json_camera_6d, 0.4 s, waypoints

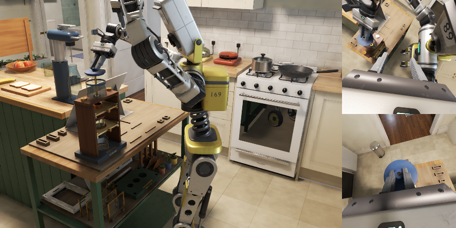R -345 -213 1424, -36 89 -29, -87 -20 46, 22. L -152 -349 1218, 6 54 84, 99 6 -12, 60. Base. Camera 804, 1 -92 -38
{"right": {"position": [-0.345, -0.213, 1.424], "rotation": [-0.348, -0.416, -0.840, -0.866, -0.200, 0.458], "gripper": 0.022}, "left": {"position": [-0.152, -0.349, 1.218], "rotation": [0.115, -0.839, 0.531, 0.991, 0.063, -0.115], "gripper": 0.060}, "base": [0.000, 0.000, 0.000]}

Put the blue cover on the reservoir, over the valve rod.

{"right": {"position": [-0.346, -0.202, 1.429], "rotation": [-0.349, -0.416, -0.840, -0.866, -0.200, 0.459], "gripper": 0.000}, "left": {"position": [-0.153, -0.348, 1.218], "rotation": [0.117, -0.838, 0.532, 0.991, 0.064, -0.117], "gripper": 0.060}, "base": [0.000, 0.000, 0.000]}
